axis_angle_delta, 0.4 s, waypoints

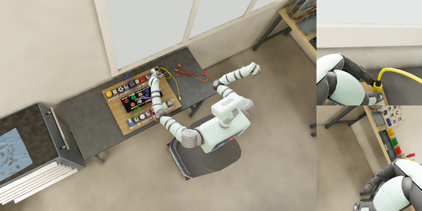R 270 -520 1059, -25 -4 -97, 17 -99 0, 11, tips 13 23 104, 13 55 105, 5 37 62. L 723 93 882, 17 -72 -67, -98 -20 -2, 1, tips 14 -30 104, 18 -49 107, 5 -38 53. Base. Camera -61 668 2694, 26 -22 -94, -47 -88 7

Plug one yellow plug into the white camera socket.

right position: 0.0 0.0 0.0; rotation: 0.99 0.09 -0.10 0.1; thumb: 0.0 0.0 0.0; index: -0.1 0.1 0.0; middle: 0.0 0.0 0.0
left position: 0.1 0.0 0.0; rotation: -0.99 -0.11 0.00 0.5; gripper: 0.0; thumb: 0.2 -2.3 -1.0; index: 0.0 2.5 -1.2; middle: 0.0 0.0 0.0
base: 0.0 0.0 0.0
